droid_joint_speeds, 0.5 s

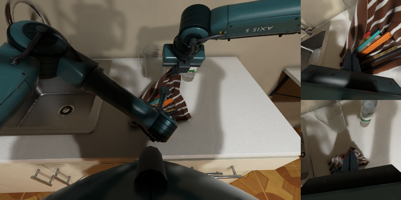R joints 113 29 -111 107 -102 68 81, 519 -89 1100, 47 1 -88, 0 -100 -1, 2. L joints 94 0 -124 108 -140 95 94, 461 20 974, 79 23 -57, -17 -80 -57, 2. Torso joints 476. Base. Head 0 48. Camera 108 0 1402, 67 0 -74, 0 -100 0

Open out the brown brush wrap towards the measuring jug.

[-0.06, 0.10, -0.01, -0.03, -0.01, -0.10, -0.11, 0.97, 0.18, 0.26, 0.09, 0.17, 0.14, -0.26, -0.31, 0.97, 0.000, 0.000, 0.000, 0.000, 0.00, 0.00]
